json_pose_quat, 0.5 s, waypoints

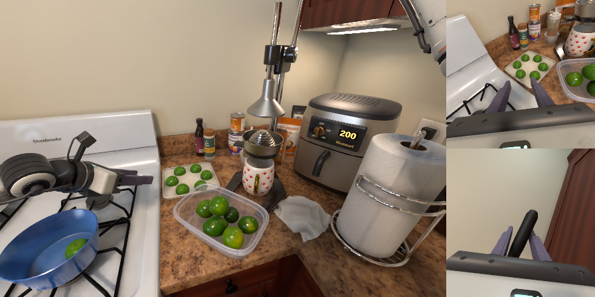R 778 -198 1609, 91 27 31, 22 -96 19, 44. L 613 251 1032, 74 -34 -58, -42 -91 -1, 55. Base. Head 0 29. Camera 161 -1 1378, 88 0 -48, 0 -100 0
{"right": {"position": [0.778, -0.198, 1.609], "rotation": [0.036, -0.572, -0.141, -0.807], "gripper": 0.044}, "left": {"position": [0.613, 0.251, 1.032], "rotation": [0.096, 0.868, -0.194, 0.446], "gripper": 0.055}, "base": [0.000, 0.000, 0.000], "head": [-0.005, 0.498]}

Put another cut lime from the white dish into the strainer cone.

{"right": {"rotation": [0.037, -0.572, -0.142, -0.807]}, "left": {"position": [0.761, 0.186, 0.964], "rotation": [0.035, 0.865, -0.057, 0.498]}}
